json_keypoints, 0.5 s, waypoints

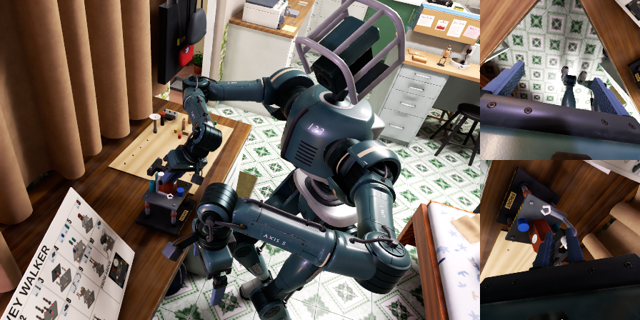R 489 -63 227, 40 -29 -87, 91 24 33, 19. L 496 310 291, 0 0 -100, 0 -100 0, 110. Base. Camera 672 685 930, -37 -69 -62, -92 37 15
{"right": {"points": [441.2, -27.9, 332.0, 470.7, -67.5, 220.9, 506.6, -58.0, 234.1]}, "left": {"points": [495.8, 309.7, 411.0, 495.8, 244.7, 291.0, 495.6, 374.7, 291.0]}, "base": [0.0, 0.0, 0.000]}

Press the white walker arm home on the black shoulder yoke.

{"right": {"points": [491.2, -61.2, 379.3, 473.4, -66.0, 258.1, 518.7, -87.7, 262.8]}, "left": {"points": [495.7, 309.7, 411.6, 495.7, 244.6, 291.6, 495.6, 374.6, 291.5]}, "base": [0.0, 0.1, 0.000]}
